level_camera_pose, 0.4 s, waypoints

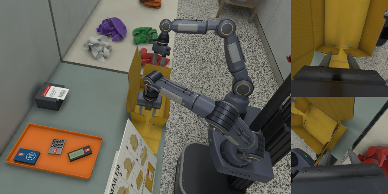R 166 831 1026, -7 92 -37, -51 29 81, 55. L 106 868 694, -1 100 0, 99 1 -14, 51. Base. Camera 958, 8 73 68, 99 -11 0
R542708507493592463449529581055 L527717424499600500599501486051 B500500500

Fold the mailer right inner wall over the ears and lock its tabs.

R542709499493591458468538587056 L526721424501600500599499485053
